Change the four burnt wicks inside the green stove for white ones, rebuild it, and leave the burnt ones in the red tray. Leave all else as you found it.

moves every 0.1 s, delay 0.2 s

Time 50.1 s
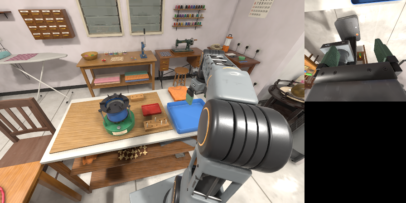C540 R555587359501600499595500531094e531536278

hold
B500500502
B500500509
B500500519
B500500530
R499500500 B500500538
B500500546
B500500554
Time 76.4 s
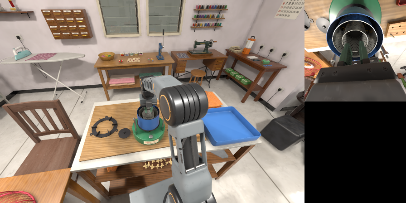C540 R493626380501600499599500517022e517546306

R500522500
R500525500
R500524500500500500516
R500520500
R500513500
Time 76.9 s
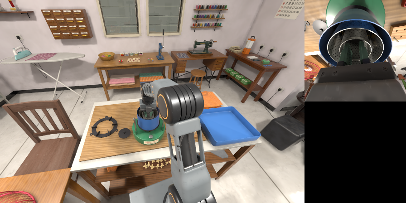C540 R493636380501600499599500517022e516547309

R500506500
hold
R500500500
hold
hold
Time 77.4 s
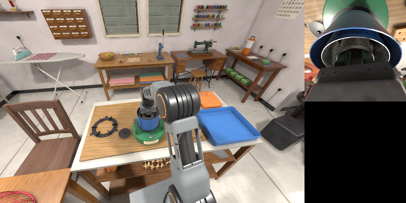C540 R493641380501600499598500517033e515549311

hold
R500495500
R500489500
R500480500
R500473500
R500462501
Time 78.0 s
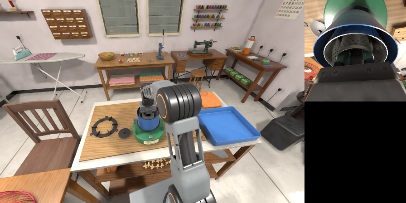C540 R493636380501600499598500517033e516548309

R500456501
R500455501
R500461500
R500472500
R500483500
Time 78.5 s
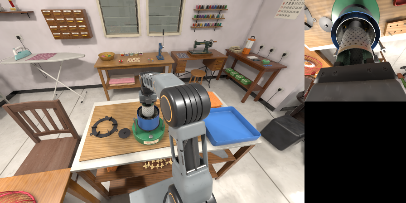C540 R493617381501600499599500517033e518545304

R500492500
hold
hold
hold
R494500499
R487499496
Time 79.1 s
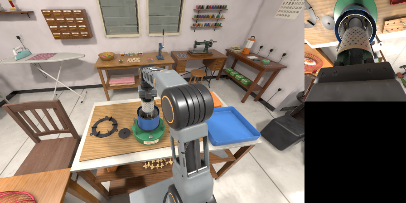C540 R493611381501600499599500517033e518544302

R475497492
R465496488
R457495483
R454494478
R458494471499500501500
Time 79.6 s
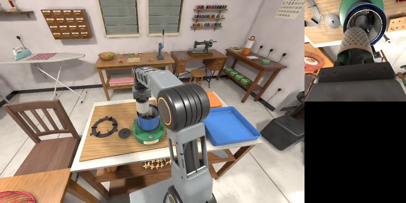C540 R481610377501600499599499517033e514544301

R464495467
R474500469
R481507473
R487524478
R489539481499500500500
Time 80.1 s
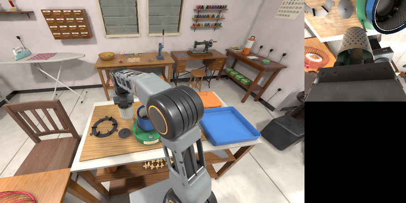C540 R462608362500600499599500517033e511542295

R492548486
R495551490
R497552493
R498552495
R499553497
